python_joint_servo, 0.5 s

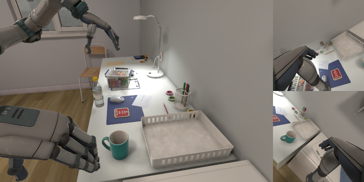R joints 142 30 49 120 80 45 -132, 488 0 930, 0 0 -100, 88 47 0, 93, tips 15 -10 122, 21 103 119, 4 105 123, -13 105 119, -28 101 98. L joints 75 103 133 125 48 105 -162, 426 413 1029, 2 -3 -100, -88 -48 0, 93, tips 15 10 122, 21 -103 119, 4 -105 123, -13 -106 119, -28 -102 98. Torso joints 707. Camera 648 -130 1152, -15 86 -48, 99 16 -2
right.servo_j([2.470, 0.524, 0.852, 2.086, 1.388, 0.781, -2.307])
right.gripper.move(0.093)
right.move_thumb(0.015, -0.010, 0.122)
right.move_index(0.021, 0.103, 0.119)
right.move_middle(0.004, 0.105, 0.123)
right.move_ring(-0.013, 0.105, 0.119)
right.move_little(-0.028, 0.101, 0.098)
left.servo_j([1.309, 1.800, 2.318, 2.174, 0.839, 1.827, -2.820])
left.gripper.move(0.093)
left.move_thumb(0.015, 0.010, 0.122)
left.move_index(0.021, -0.103, 0.119)
left.move_middle(0.004, -0.105, 0.123)
left.move_ring(-0.013, -0.106, 0.119)
left.move_little(-0.028, -0.102, 0.098)
torso.move(0.707)

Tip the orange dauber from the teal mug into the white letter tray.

left.servo_j([1.345, 1.751, 2.061, 2.345, 0.790, 1.538, -2.278])
